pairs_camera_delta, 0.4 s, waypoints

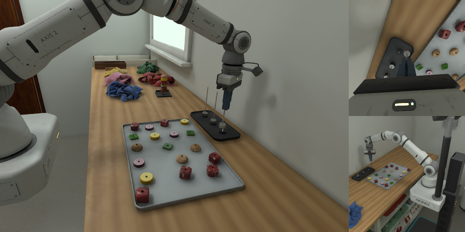R 190 -37 752, -5 91 41, -60 31 -74, 3. Base. Camera 412, 4 -91 -42

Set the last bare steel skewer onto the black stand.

position x=+12 y=+4 z=+38 rotation rx=+0.9 ry=-11.2 rz=-5.8 grip=-3
